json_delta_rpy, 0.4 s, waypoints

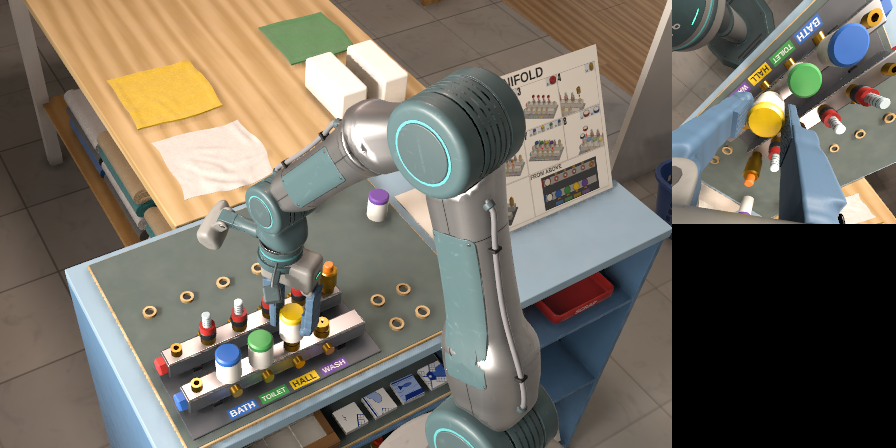R 411 89 122, -1 0 -100, 83 56 0, 39. Base. Camera -330 502 1172, 59 -40 -70, -52 -85 5

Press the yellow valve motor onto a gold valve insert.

{"arm": {"position": {"x": -0.3, "y": -0.3, "z": -9.8}, "rotation": {"roll": -0.4, "pitch": -0.1, "yaw": 0.0}, "grip": 0.38}, "base": {"forward": 0.2, "left": 0.2, "turn_left": 0.0}}
